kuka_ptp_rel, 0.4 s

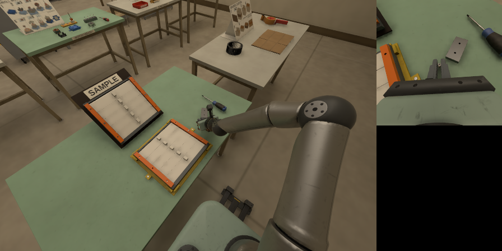R joints -12 57 41 111 9 -24 130, 449 486 29, 33 69 -64, 90 -43 0, 8. Torso joints 530. Base. Camera -11 197 712, 45 38 -81, 64 -77 0

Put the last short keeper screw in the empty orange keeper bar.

PTP_REL {A1 0.18, A2 -2.02, A3 0.38, A4 0.51, A5 1.18, A6 1.11, A7 0.06}
GRIP(0.3)
